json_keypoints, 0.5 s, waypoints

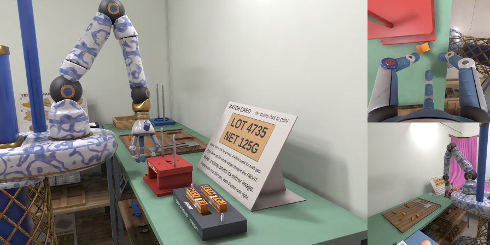R 321 -63 67, -4 -27 -96, -87 49 -10, 44, tips 0 -30 147, 26 15 146, -26 15 147. Base. Camera 102 -1217 422, 31 93 -18, 95 -32 -3
{"arm": {"points": [326.5, -30.5, 182.5, 348.8, -79.0, 70.3, 293.6, -47.7, 64.0], "thumb": [0.0, -30.1, 146.6], "index": [26.0, 14.7, 146.4], "middle": [-25.5, 15.0, 146.7]}, "base": [0.0, 0.0, 0.000]}

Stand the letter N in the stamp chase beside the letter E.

{"arm": {"points": [321.7, -50.2, 153.8, 341.0, -102.1, 42.7, 280.6, -81.3, 40.8], "thumb": [0.0, -30.1, 146.7], "index": [25.9, 14.7, 146.5], "middle": [-25.9, 15.3, 146.8]}, "base": [0.0, -0.1, 0.000]}
